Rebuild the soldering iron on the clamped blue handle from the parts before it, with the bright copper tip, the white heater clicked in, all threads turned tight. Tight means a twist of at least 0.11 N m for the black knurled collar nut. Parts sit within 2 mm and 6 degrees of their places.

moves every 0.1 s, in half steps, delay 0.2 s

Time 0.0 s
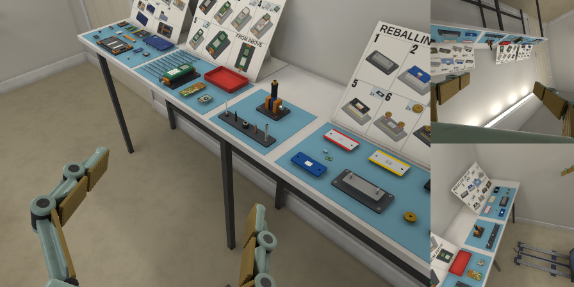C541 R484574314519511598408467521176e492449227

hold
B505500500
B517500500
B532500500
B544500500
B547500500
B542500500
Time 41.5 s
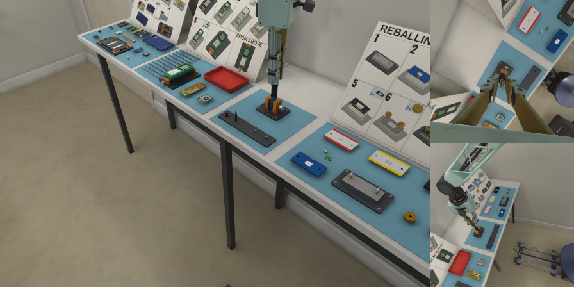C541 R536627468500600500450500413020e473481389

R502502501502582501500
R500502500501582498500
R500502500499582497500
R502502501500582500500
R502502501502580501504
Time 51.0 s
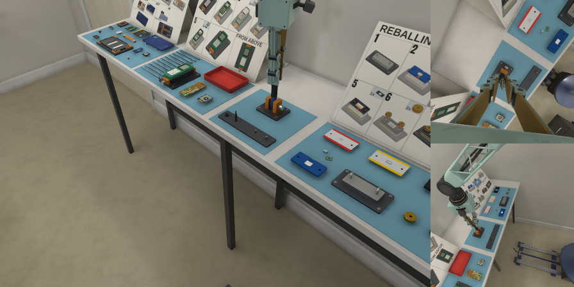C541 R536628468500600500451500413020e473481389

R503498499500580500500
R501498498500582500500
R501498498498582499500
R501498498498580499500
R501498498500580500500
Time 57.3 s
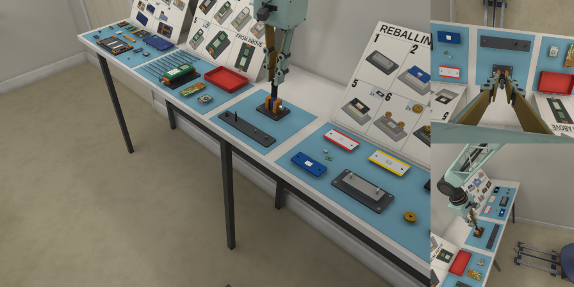C541 R536628468500600500437500577020e473481389

R500500500500580500500
R500500500500580500500
R500500500500580500500
R500500500500580500500
R500500500500582500500
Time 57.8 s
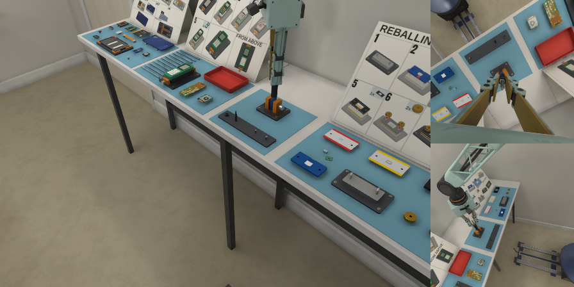C541 R536628468500600500503500600020e473481389

R500500500500582500500
R500500500500580500500
R500500500500580500500
R500500500500580500500
R500500500500580500500
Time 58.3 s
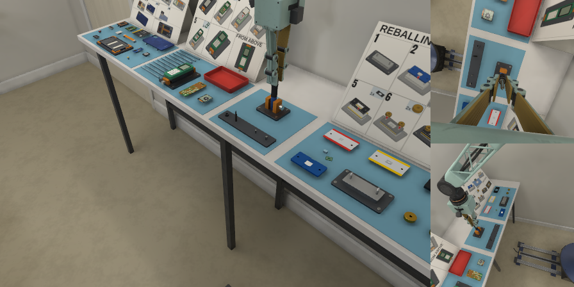C541 R536628468500600500572500570020e473481389

R502500501500580500500
R502500501500580500500
R502500501500582500500
R500500500500580500500
R502500501500580500500
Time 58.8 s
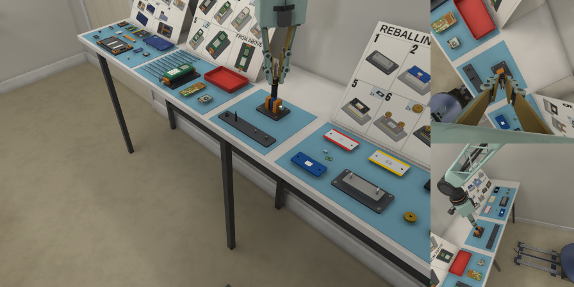C541 R536628468500600500600500500020e473481389

R502500501500580500500
R502500501500580500500
R502500501500582500500
R502500501500582500500
R502500501500580500500
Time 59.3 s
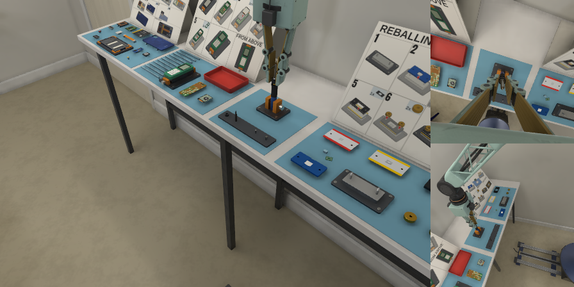C541 R536628468500600500572500431020e473481389

R502500501501580498500
R502498501500580500500
R502498501500580500500
R502498501500580500500
R500498500501582498500
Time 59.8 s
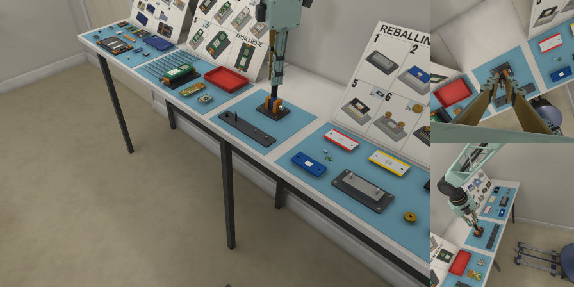C541 R536628468500600500503500400020e473481389

R502498501500582500500
R502498501500580500500
R502498501500580500500
R500498500500580500500
R500498500500580500500
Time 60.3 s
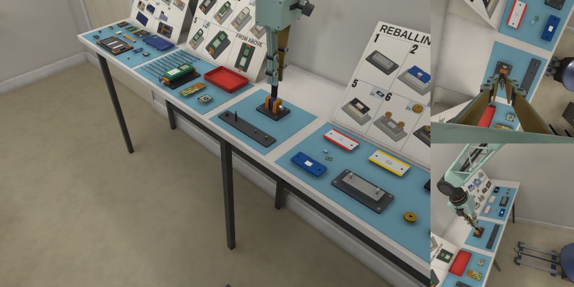C541 R536628468500600500433500426020e473482389

R500498500500580500500
R500498500500582500500
R500498500500580500500
R500498500498580499500
R500498500500576500510
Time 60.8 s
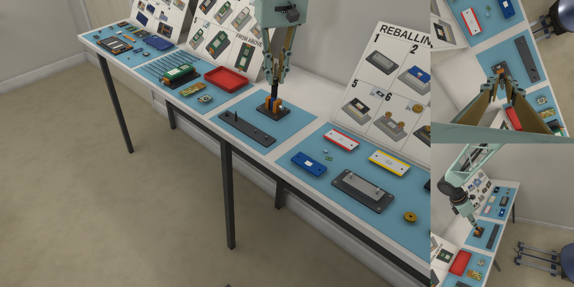C541 R536628468500600500400500494020e473481389

R500498500500548500507
R500498500500516500500
R500498500500502500500
hold
hold
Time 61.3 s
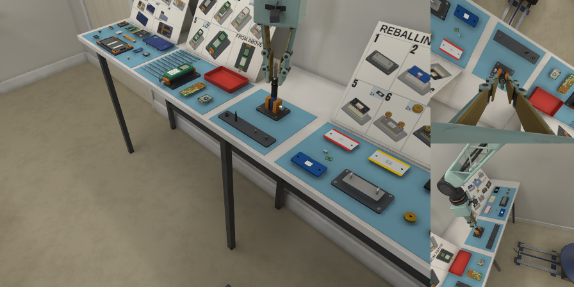C541 R536628468500600500411500545027e473481389

hold
hold
hold
R500502500500466500500
R500502500500432500500
R500500500500420500500
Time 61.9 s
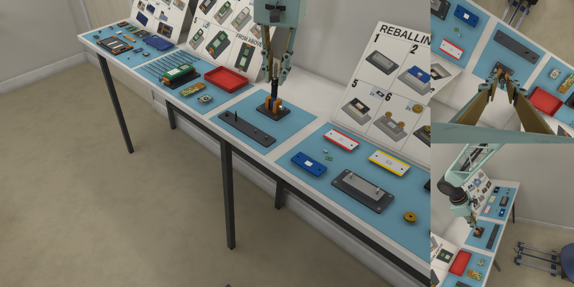C541 R536628468500600500409500542027e473481389

R500500500500418500500
R500500500500418500500
R500500500500420500500
R500500500500420500500
R500500500500420500500
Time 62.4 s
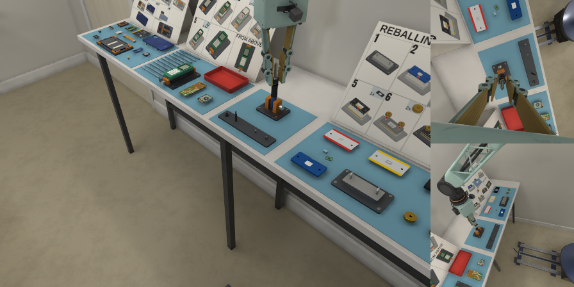C541 R536628468500600500405500467027e473481389

R500500500500420500500
R500500500500420500500
R500500500500420500500
R500500500500420500500
R500500500500418500500
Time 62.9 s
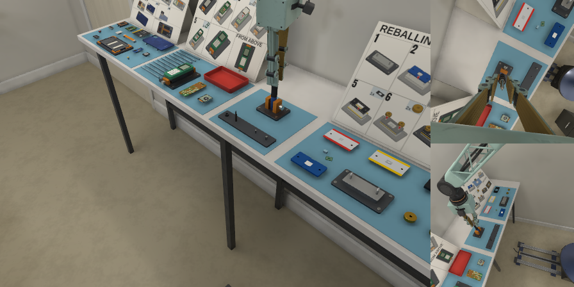C541 R536628468500600500454500411027e473481389

R500500500500418500500
R500500500500420500500
R500500500500420500500
R500498500500420500500
R500500500500420500500
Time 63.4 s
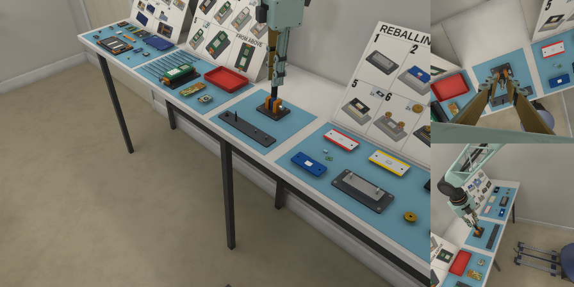C541 R536628468500600500530500405027e473481389

R500500500500420500500
R500500500500420500500
R500500500500420500500
R500500500500420500500
R500500500500420500500
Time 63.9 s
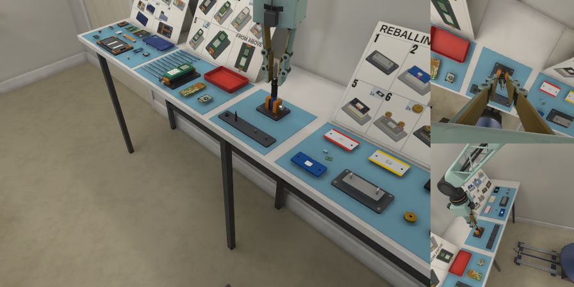C541 R536628468500600500588500452027e473481389

R500500500500420500500
R500500500500420500500
R500500500500420500500
R500500500500420500500
R500500500500420500500
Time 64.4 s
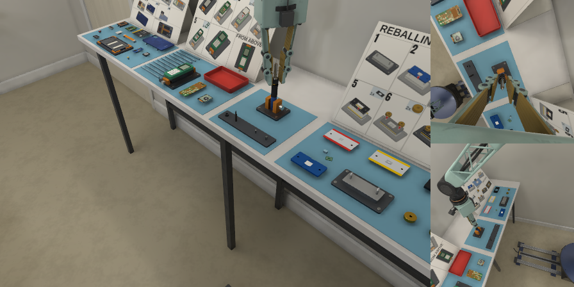C541 R536628468500600500596500527027e473481389

R500500500500420500500
R500500500500418500500
R500500500500418500500
R500500500500420500500
R500500500500420500500
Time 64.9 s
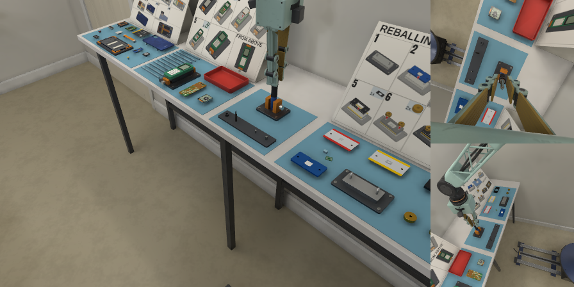C541 R536628467500600500550500586027e473481389

R500500500500420500500
R502500501500420500500
R500500500500420500500
R500500500500420500500
R500500500502426501485
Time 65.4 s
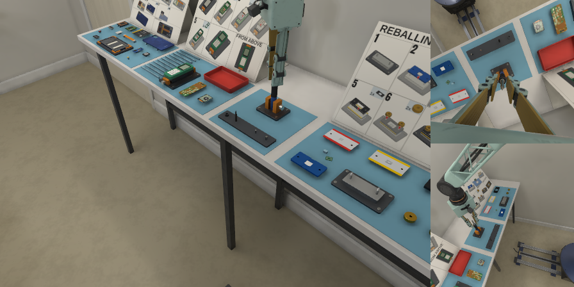C541 R536628468500600500476500597027e473482389

R500500500502452501500
R500500500500482500500
hold
hold
R500500500500502500491
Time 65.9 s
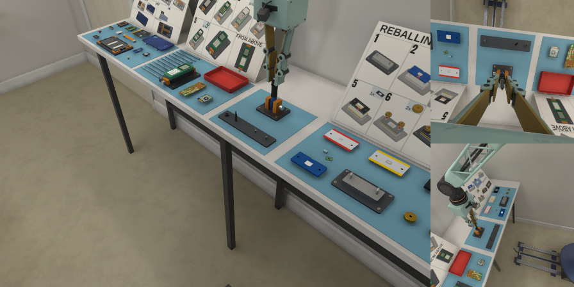C541 R536628468500600500436500577020e473481389

hold
hold
R500500500500534500500
R500500500500568500500
R500500500500580500500
R500500500500580500500
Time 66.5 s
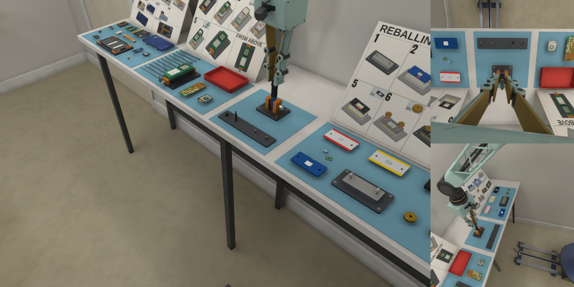C541 R536628468500600500451500587020e473482389

R500500500500580500500
R500500500500580500500
R500500500500580500500
R500500500500582500500
R500500500500582500500
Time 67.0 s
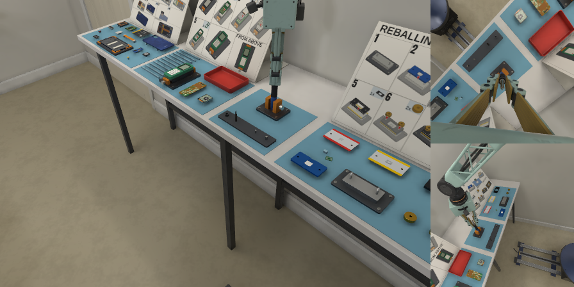C541 R536628468500600500526500597020e473481389

R500500500500580500500
R500500500500580500500
R500500500500580500500
R500500500500580500500
R502500501500580500500
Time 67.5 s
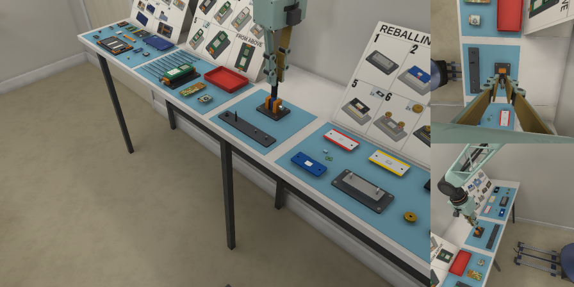C541 R536628467500600500586500551020e473481389

R502500501500580500500
R502500501500582500500
R502500501500582500500
R502500501500580500500
R502500501500580500500
